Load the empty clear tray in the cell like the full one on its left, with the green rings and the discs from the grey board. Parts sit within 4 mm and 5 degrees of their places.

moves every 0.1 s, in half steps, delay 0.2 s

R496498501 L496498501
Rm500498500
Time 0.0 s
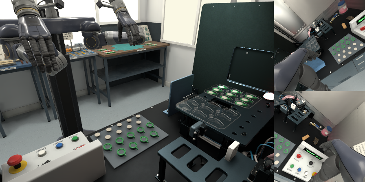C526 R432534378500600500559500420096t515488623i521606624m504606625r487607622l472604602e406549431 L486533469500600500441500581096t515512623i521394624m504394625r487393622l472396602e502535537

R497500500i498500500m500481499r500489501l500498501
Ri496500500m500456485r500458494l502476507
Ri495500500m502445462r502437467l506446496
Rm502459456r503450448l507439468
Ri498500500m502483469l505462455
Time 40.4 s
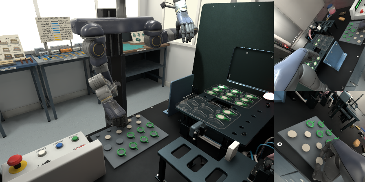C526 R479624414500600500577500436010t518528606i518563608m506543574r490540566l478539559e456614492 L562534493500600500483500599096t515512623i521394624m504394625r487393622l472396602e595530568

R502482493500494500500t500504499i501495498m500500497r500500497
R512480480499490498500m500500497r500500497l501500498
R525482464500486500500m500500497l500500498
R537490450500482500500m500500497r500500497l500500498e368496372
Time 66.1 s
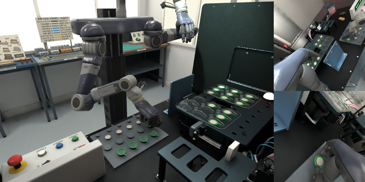C526 R517624414501600500585499448022t516521607i517572608m507543574r490540565l478539559e427609444 L562534493500600500483500599096t515512623i521394624m504394625r487393622l472396602e595530568

R498500501
R497502502500502500500i500495500
Rt500501500
R498500501t500500499i500498499
Rt500502498i501496498m500500498r500500498l501501498
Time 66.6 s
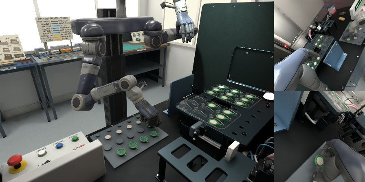C526 R517624414501600500585499447016t517525607i517568608m507543574r490540566l478539559e427609444 L562534493500600500483500599096t515512623i521394624m504394625r487393622l472396602e595530568

R498494501t500505498i501494498m500500497r500500497
R498484501m500500497l501501497
R502464499t500506498i501493498m500500497r500500497e505480461
R503444495500498500500m500500497r500500497l500500498
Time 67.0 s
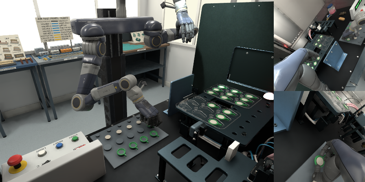C526 R517622414500600500585500447016t517524607i517568608m507543571r491540563l479540557e428609443 L562534493500600500483500599096t515512623i521394624m504394625r487393622l472396602e595530568

R511424488m500500497l500500498
R521410481m500500497r499500497l500500498
R530404476500498500500
R534404475m500500497r500501497l500501498e552426418
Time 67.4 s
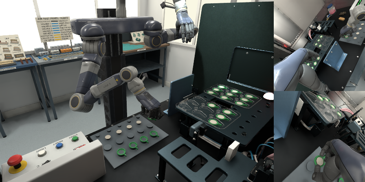C526 R520607411500600500585500448016t517524607i517568608m507544567r490540560l479540555e433600428 L562534493500600500483500599096t515512623i521394624m504394625r487393622l472396602e595530568

R548412477500498500500
R565426479
R583450483500498500500i501492497m500501498r499501499l500501498
R597476487
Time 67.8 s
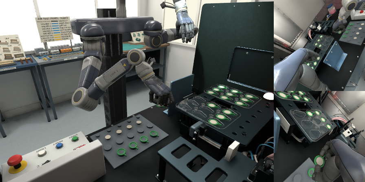C526 R531588406500600500586500449016t517524607i517568608m507544564r490541557l479541553e447584413 L562534493500600500483500599096t515512623i521394624m504394625r487393622l472396602e595530568

R602492490500498497500
R603500492r500501499
R602504493499498498500e573462506
R602506493e574460510
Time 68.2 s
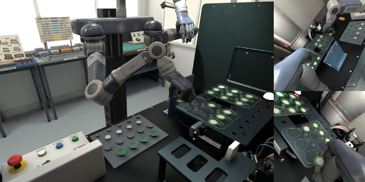C526 R553585404500600501587501450017t517524607i517568608m507545563r490542556l478542551e464575411 L562534493500600500483500599096t515512623i521394624m504394625r487393622l472396602e595530568

R587516494e561474516
R565532495
R536534494
R510530497
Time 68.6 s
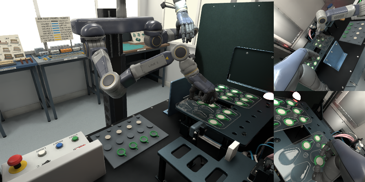C526 R571587403499600501587501451017t517524607i517568608m507545563r490542556l478542551e476569413 L562534493500600500483500599096t515512623i521394624m504394625r487393622l472396602e594530568

R497518500
R494506499
R497502500499498498500
hold
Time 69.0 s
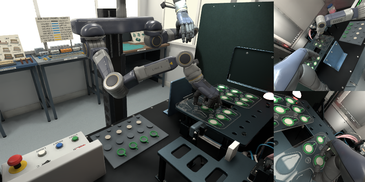C526 R574592403500600500587500451017t517524607i517568608m507545563r490542556l478542551e478571415 L562534493500600500483500599096t515512623i521394624m504394625r487393622l472396602e594530568

Ri501493497
Rt500503499i501496499
R497500500t500499500i500501500
Rt500498500i500502500
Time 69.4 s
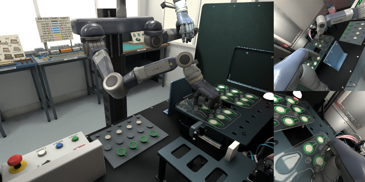C526 R574593403500600500587500452017t517524607i517568608m507545563r490542556l478542551e478571415 L562534493500600500483500599096t515512623i521394624m504394625r487393622l472396602e595530568

R496500501t500497500
R496492501t500499500i500503500m500499503r500499502l500499502
R494482499m500499505r500500503l500499503
R480472501m500500506r500499504l500499503
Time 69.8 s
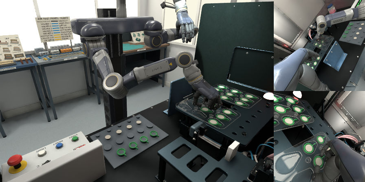C526 R574593403500600500587500452020t517522607i517570608m507544563r490542556l478542551e478571415 L562534493500600500483500599096t515512623i521394624m504394625r487393622l472396602e595530568

R457466504m500500506
R430470505i500499500m500500505r500497504l501498503
R407484505m500500504r500498504l501498503
R395492506l500500502e425530486
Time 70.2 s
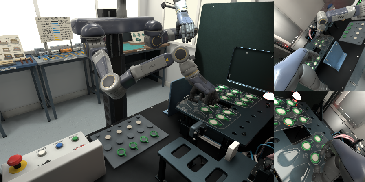C526 R566586403501600500587499452020t517522607i517571608m507544571r490541561l478540555e473571412 L562534493500600500483500599096t515512623i521394624m504394625r487393622l472396602e595530568

R391496507m500500502r500500502l500500502e423528490
R391498507501502502500r500500502e423530497
R393500506501504502500l501500502
R393508503501504502500r500501501l501500502
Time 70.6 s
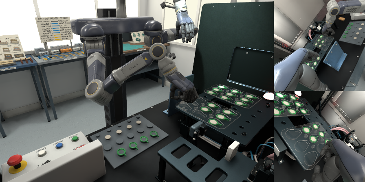C526 R543585404501600500587499451019t517523607i517570608m507544574r490539565l478539558e456579410 L562534493500600500483500599096t515512623i521394624m504394625r487393622l472396602e594530568

R395516499501506502500r500501501
R397526492501506502500
R400534487501506502500e420544543
R402542483501508502500e421544552
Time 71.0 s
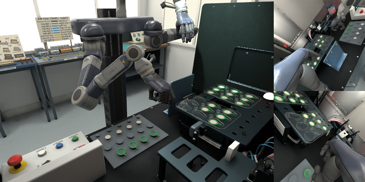C526 R521589403501600500585499447019t517523607i517570608m507544574r490540566l479539560e439588415 L562534493500600500483500599096t515512623i521394624m504394625r487393622l472396602e595530568

R404544482501508502500
R405546481501508502500
R408546481500506503500
R408546481498506501500
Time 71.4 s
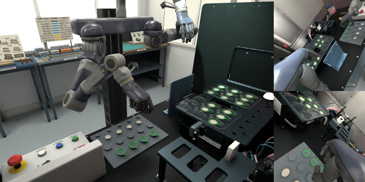C526 R500598399501600500582499442019t517523607i517570608m507544574r490540566l479539560e423599429 L562534493500600500483500599096t515512623i521394624m504394625r487393622l472396602e595530568

R407544482500508500500
R408546481501508502500e480530585
R411552481501506502500e491526581
R428556486498504501500
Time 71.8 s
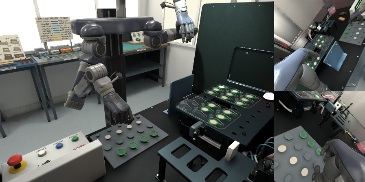C526 R480608395501600500578499438019t517523607i517570608m507544574r490540566l479539560e416608449 L562534493500600500483500599096t515512623i521394624m504394625r487393622l472396602e595530568

R453558492498504501500
R476548496
R492534499
R498518501
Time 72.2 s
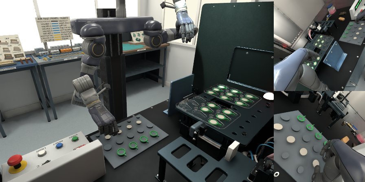C526 R469620392501600500577499436019t517523607i517570608m507544574r490540566l479539560e420613463 L562534493500600500483500599096t515512623i521394624m504394625r487393622l472396602e595530568

R498506501
hold
hold
Rt500501500i500499500
R498506501t500505500i500495500
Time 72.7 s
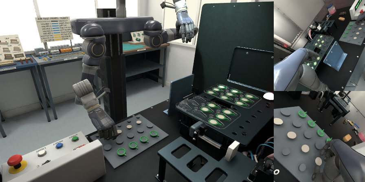C526 R469623392500600500577500436019t517523607i517570608m507544574r490540566l479539560e422614465 L562534493500600500483500599096t515512623i521394624m504394625r487393622l472396602e595530568

R498510501i500495500
R500508500t500504500i500494500
Ri501494500
R498500501t500502500i501494500
Rt500498499i500499499
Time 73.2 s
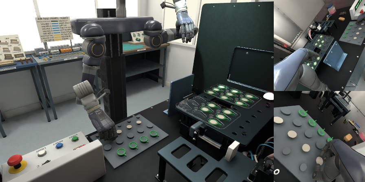C526 R469624392500600500577500436011t517527607i517564608m507544574r490540566l479539560e423614466 L562534493500600500483500599096t515512623i521394624m504394625r487393622l472396602e595530568

Rt500501498i500498498m500500498r500500498l500500499
R498498501t500503498i500497498m500500497r500500497l500500497
R500490500500498500500t501505499i501496499m500500497e498498488
R503480495500494500500t500504499m500500497r500500497l501500497e492494473
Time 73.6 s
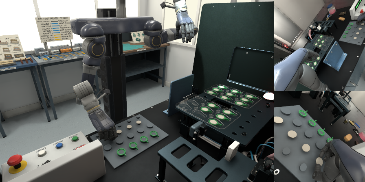C526 R469624392500600500577500436011t517527606i518562608m507544573r490540565l479539559e423614466 L562534493500600500483500599096t515512623i521394624m504394625r487393622l472396602e595530568

R519480475500488500500i501495498m500500497r500500497
R534484453500484500500m500500497l501501498
R547490434500482500500m500500497r500500497l500500498
R555496428499482498500
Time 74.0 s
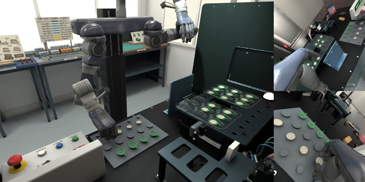C526 R472621388500600500581500441010t518528607i518563609m507544569r490540561l479539556e418610455 L562534493500600500483500599096t515512623i521394624m504394625r487393622l472396602e595530568

R553500435499484498500m500500497r500501498l500501498
R542504446499486498500
R525510467499490498500
R508512488499494498500m500501499r499501499l500501499
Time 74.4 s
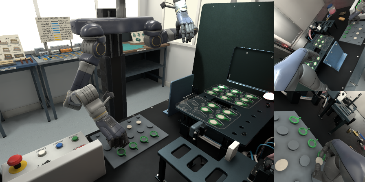C526 R483620374499600501588501452010t518528607i518563609m507544566r490540559l479540553e418602437 L562534492500600500483500599096t515512623i521394624m504394625r487393622l472396602e595530568

R500508500
hold
R498500501
hold
